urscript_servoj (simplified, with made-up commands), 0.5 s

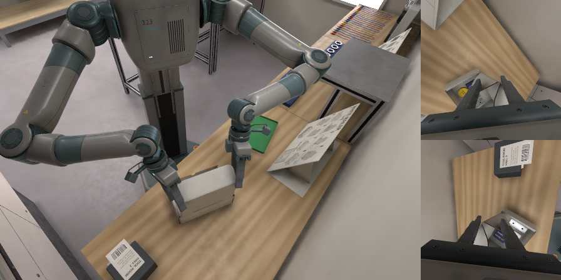R joints 64 40 -73 115 -127 82 -37, 630 -147 213, 38 15 -91, -87 -27 -40, 56. L joints 77 32 -91 113 -125 75 -22, 629 77 212, 38 -14 -91, 88 -25 41, 58. Torso joints 897. Base. Camera 943 -199 954, -54 28 -79, 40 91 4
right: servoj([1.1125, 0.6963, -1.2718, 2.0026, -2.2088, 1.4327, -0.6473])
right: rq_move(143)
left: servoj([1.3487, 0.5617, -1.5948, 1.9668, -2.1825, 1.3171, -0.3853])
left: rq_move(140)
set_torso([0.897])
set_base([0.000, 0.000, 0.0000])

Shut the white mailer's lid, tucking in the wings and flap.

right: servoj([0.9966, 0.7426, -1.3250, 2.1263, -2.3429, 1.3916, -0.6011])
right: rq_move(163)
left: servoj([1.2457, 0.5831, -1.6493, 2.0810, -2.3281, 1.3147, -0.3212])
left: rq_move(164)
set_base([0.000, 0.000, -0.0001])
